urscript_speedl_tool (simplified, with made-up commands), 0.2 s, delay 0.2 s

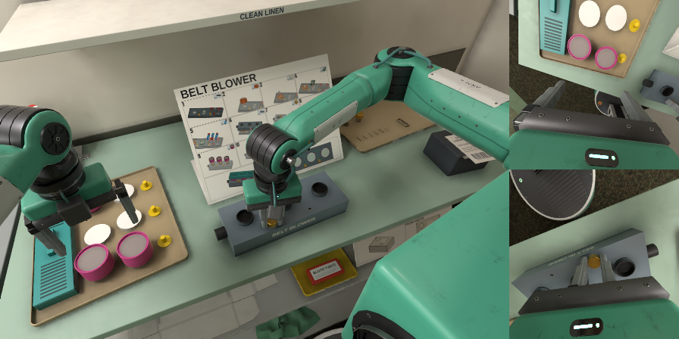R 17 546 391, 0 100 -1, -98 0 -19, 23. L -288 423 288, 0 100 0, 85 0 52, 110. Base. Camera 610, -3 70 71, 100 4 0

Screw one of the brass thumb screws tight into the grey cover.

right: speedl(in_tool([0.003, 0.000, 0.000, -0.01, 0.03, 2.09]), a=5)
right: rq_move(255)
left: speedl(in_tool([0.000, 0.000, 0.000, 0.00, 0.00, 0.00]), a=5)
left: rq_move(0)
set_base([0.000, 0.000, 0.00])
